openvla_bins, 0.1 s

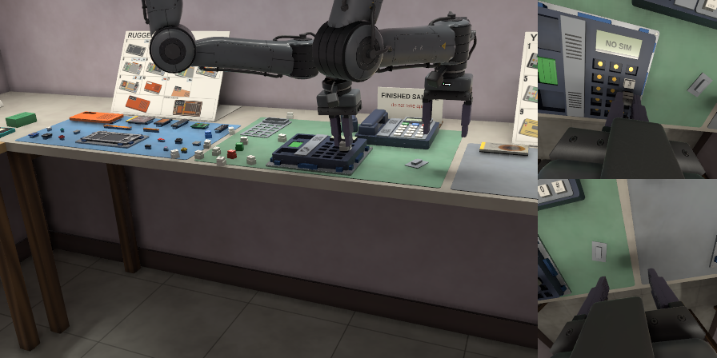R 396 -112 1264, 6 92 38, 91 11 -40, 71. L 182 -95 1373, 16 89 42, 90 4 -43, 17. Base. Camera 494, -6 -93 -38

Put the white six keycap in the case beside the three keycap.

128 128 128 128 128 128 193 128 130 129 128 128 128 35 128 128 128
